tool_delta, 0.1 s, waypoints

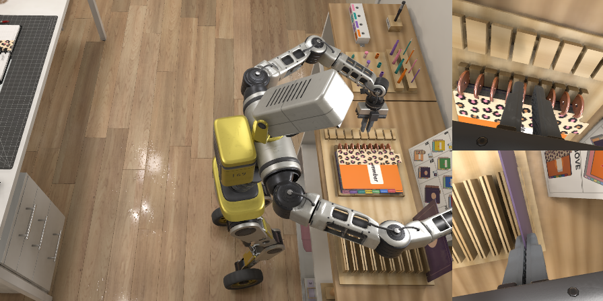R 740 1327 466, 0 100 0, 100 0 0, 1. L 593 1417 945, 0 97 -26, 100 0 0, 12. Base. Camera 2310, 1 86 51, 100 -1 0

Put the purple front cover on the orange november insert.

R505501459500501500499 L499500501500500500500 B500500500
